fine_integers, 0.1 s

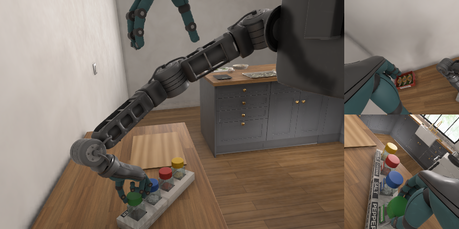R 514 -254 107, 0 0 -100, -100 -1 0, 39, tips 15 20 124, 24 74 125, 6 74 125, -10 43 56. L 455 -59 573, 0 0 -100, -100 0 0, 96, tips 15 12 123, 21 -106 124, 4 -106 125, -13 -107 122. Base. Camera 639 349 591, -39 -85 -35, -90 43 -6
51407,-25354,10708,-22349,22058,63,3939,1530,1957,12442,2359,7415,12518,645,7376,12502,-1006,4290,5555,45461,-5924,57325,22220,-22208,-5,9600,1509,1200,12309,2107,-10573,12421,398,-10627,12528,-1253,-10685,12157,0,0,0

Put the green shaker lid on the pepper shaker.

51391,-25344,10291,-22357,22052,57,2424,1735,4469,11781,2207,6158,12242,626,6222,12134,-1003,4270,5563,45456,-5930,57327,22218,-22208,-3,9600,1509,1200,12309,2107,-10573,12421,398,-10628,12528,-1253,-10685,12157,1,6,-1
